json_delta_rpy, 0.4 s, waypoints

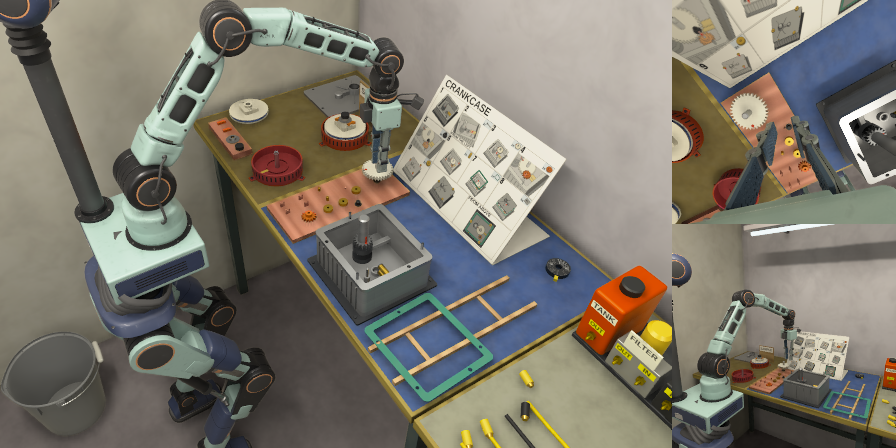R 576 -100 150, 0 -1 -100, -27 -96 1, 28. Base. Camera -132 -1036 1061, 38 61 -70, 85 -53 0

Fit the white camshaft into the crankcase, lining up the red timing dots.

{"arm": {"position": {"x": 43.4, "y": 62.6, "z": -25.4}, "rotation": {"roll": -0.2, "pitch": 0.0, "yaw": 16.1}}}
